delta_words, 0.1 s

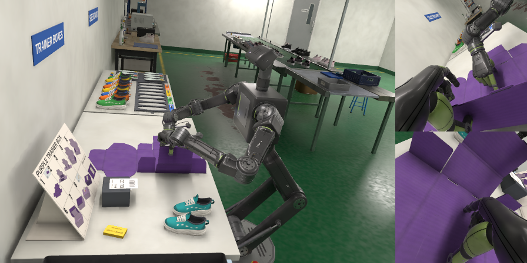R -55 829 1554, -1 100 -5, 5 -5 -100, 80, tips 14 -21 117, 15 105 124, 6 43 74, -10 40 66, -22 39 59. L -61 683 1390, -15 92 37, 37 40 -84, 39, tips 15 -10 116, 15 -85 116, 6 -43 74, -10 -41 66, -21 -39 60. Base. Camera 839, 5 39 92, 99 -12 0

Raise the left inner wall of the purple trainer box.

R right 2 down 19 away 5 tipaway 2 tipright 1 close 15t501506503i502486503m500500500r500500500l500500500 L left 7 up 9 away 33 tipaway 0 close 1t501500500i500500500m500500500r500500500l500500499 B500500500
